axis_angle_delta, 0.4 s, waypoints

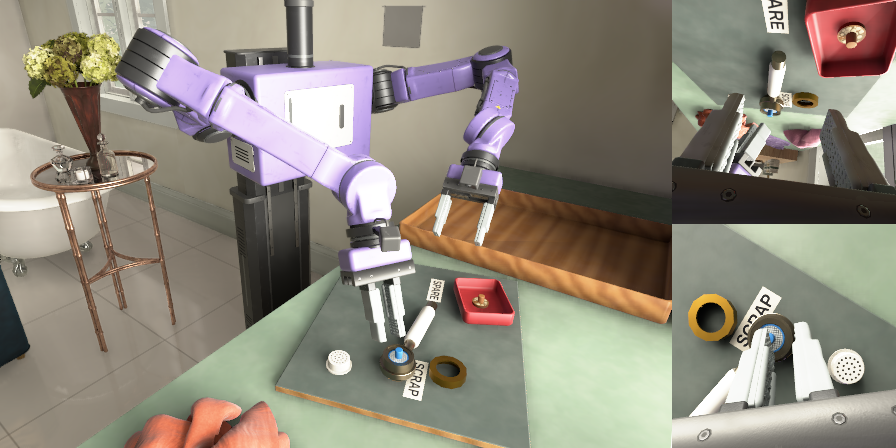R 616 -251 90, 45 -13 -88, -28 -96 1, 20. L 544 -3 138, 24 -62 -74, 93 37 0, 65. Base. Camera 957 -625 497, -70 57 -43, 63 78 1

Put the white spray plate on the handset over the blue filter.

right position: -4.7 -4.4 -2.3; rotation: 0.02 -0.02 1.00 8.3; gripper: 5.5
left position: 3.3 -10.6 -1.3; rotation: -0.48 -0.70 0.53 0.4
base: 0.0 0.0 0.0
